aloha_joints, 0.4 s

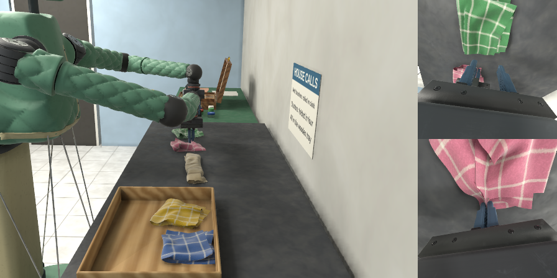R joints 72 -7 -94 80 72 -85 -12, 633 357 864, 0 -1 -100, -98 -18 0, 3. L joints 47 77 -53 115 86 -84 -45, 637 481 984, 0 -14 -99, 98 18 -3, 46. Torso joints 755. Base. Camera 720 -1458 1431, 0 96 -29, 100 0 2
[0.823, 1.336, -0.933, 2.001, 1.496, -1.464, -0.787, 0.41, 1.251, -0.115, -1.647, 1.404, 1.251, -1.482, -0.207, 0.03, 0.755, 0.000, 0.000, 0.000]

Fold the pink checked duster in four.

[0.812, 1.355, -0.911, 1.961, 1.587, -1.421, -0.877, 0.45, 1.276, -0.105, -1.619, 1.429, 1.272, -1.514, -0.202, 0.04, 0.755, 0.000, 0.000, 0.000]
